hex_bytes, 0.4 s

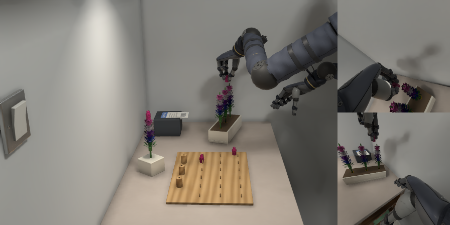R 441 548 1707, -45 86 -22, -49 -3 87, 96, tips 15 -12 123, 21 106 124, 4 106 125, -13 107 122, -28 104 102. L 223 422 1773, -11 99 12, 63 16 -76, 6, tips 15 -36 125, 24 -57 125, 6 -58 125, -10 -43 56, -22 -42 51. Camera 652, -1 30 95, 100 5 0

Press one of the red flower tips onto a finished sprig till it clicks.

8008008008008008000008008008008008008008008008008008008008008008008A17F982E800800800FFF800800800800800800800800800800800800800800800
